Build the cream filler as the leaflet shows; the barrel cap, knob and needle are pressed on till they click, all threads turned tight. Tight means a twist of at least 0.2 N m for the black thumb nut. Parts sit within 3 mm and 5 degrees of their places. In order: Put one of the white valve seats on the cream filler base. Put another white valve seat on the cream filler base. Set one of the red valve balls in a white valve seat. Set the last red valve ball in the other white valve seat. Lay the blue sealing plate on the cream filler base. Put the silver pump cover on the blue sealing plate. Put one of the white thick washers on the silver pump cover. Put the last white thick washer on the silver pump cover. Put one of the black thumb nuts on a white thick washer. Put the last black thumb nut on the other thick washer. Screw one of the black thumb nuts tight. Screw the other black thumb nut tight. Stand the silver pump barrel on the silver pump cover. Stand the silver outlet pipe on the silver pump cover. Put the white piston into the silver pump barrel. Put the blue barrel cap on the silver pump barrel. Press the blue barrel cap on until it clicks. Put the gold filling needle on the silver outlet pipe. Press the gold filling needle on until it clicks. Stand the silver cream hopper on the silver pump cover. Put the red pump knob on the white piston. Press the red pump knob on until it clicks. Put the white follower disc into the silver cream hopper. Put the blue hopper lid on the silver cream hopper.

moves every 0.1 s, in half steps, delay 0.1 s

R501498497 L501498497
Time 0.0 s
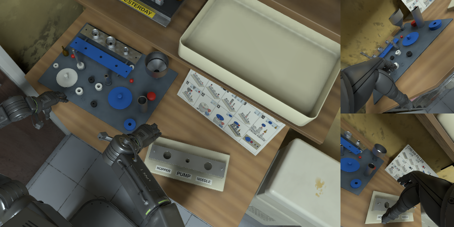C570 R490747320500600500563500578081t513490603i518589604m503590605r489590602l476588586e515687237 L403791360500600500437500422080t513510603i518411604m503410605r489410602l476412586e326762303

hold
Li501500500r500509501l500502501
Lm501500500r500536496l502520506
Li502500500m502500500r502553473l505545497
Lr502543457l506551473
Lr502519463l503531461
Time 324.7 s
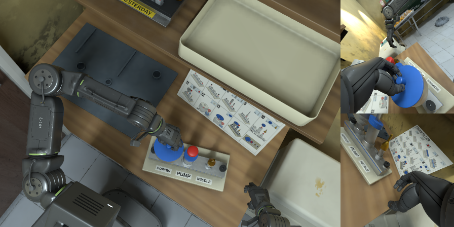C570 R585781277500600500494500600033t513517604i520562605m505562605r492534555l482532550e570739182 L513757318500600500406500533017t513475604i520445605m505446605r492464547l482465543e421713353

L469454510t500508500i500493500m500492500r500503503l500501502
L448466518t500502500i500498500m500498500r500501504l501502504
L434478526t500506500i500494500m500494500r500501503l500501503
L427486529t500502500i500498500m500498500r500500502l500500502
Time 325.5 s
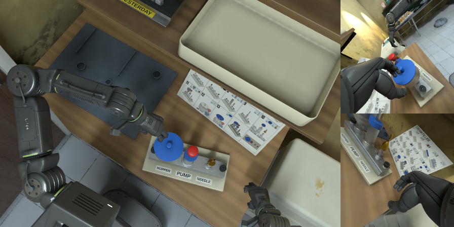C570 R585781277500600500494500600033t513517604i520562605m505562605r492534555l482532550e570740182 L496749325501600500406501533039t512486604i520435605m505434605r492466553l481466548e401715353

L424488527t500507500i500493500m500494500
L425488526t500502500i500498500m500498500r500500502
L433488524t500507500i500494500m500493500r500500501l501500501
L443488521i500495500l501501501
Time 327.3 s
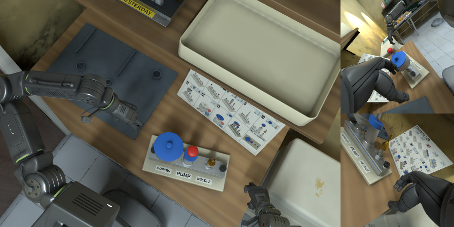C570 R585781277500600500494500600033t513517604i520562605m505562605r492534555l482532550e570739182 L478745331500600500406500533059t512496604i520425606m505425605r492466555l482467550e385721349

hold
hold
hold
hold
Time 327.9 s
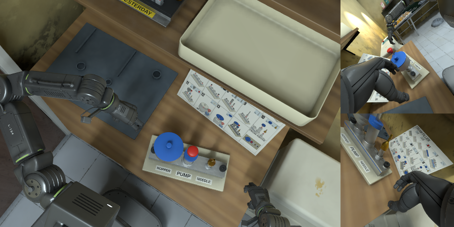C570 R585781277500600500494500600033t513517604i520562605m505562605r492534555l482532550e570739182 L478745331500600500406500533059t512496604i520425606m505425605r492466555l482467550e385721349

done
